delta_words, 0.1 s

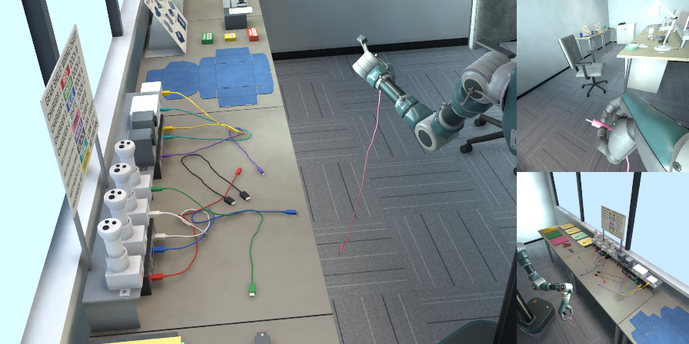R 366 988 1974, -18 73 66, 96 0 26, 1, tips 17 35 106, 20 55 108, 6 45 63, -10 44 55, -22 42 51. Base. Camera 1168, -3 57 82, 100 5 0

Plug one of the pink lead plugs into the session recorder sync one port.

R right 1 away 1 close 1t502508496i501492495m500500500r500500500l500500500
